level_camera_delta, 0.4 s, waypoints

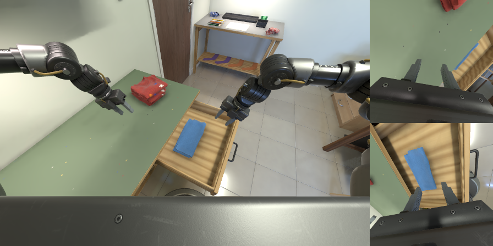R 184 485 366, -31 95 8, 83 31 -47, 50. L -293 465 403, 28 96 9, 96 -28 -1, 51. Base. Head 0 54. Camera 1383, 0 81 58, 100 0 0

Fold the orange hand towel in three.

R499500500 L499501500500500500500 B500500556 E505497
